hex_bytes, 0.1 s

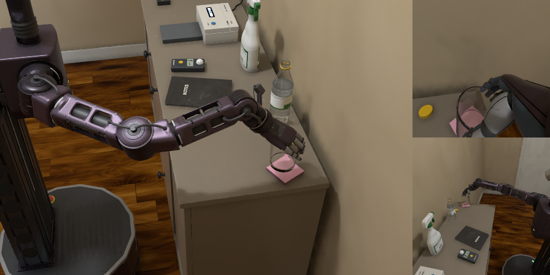R 212 921 993, 20 90 39, 88 1 -47, 73, tips 10 -2 104, 20 83 104, 2 83 105, -12 78 103, -24 95 81. Camera 1033, 0 67 74, 100 0 0

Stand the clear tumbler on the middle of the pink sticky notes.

80381D8317F980A80E475800800800800800800800800800800800800800800800
